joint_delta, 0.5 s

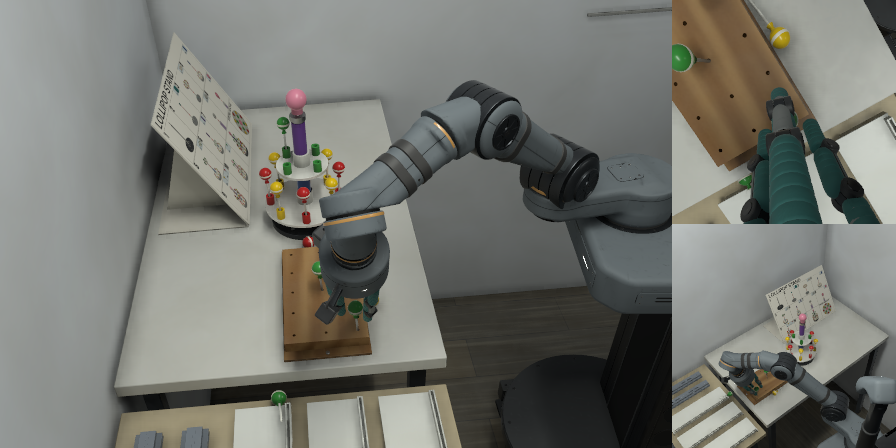R joints -13 -28 42 67 -48 101 86, 559 222 93, 2 -36 -93, -96 -28 9, 36. Torso joints 647. Base. Camera 522 1007 906, 6 -77 -63, -100 -4 -4

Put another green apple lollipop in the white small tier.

R514488502521515468520500 B500500500
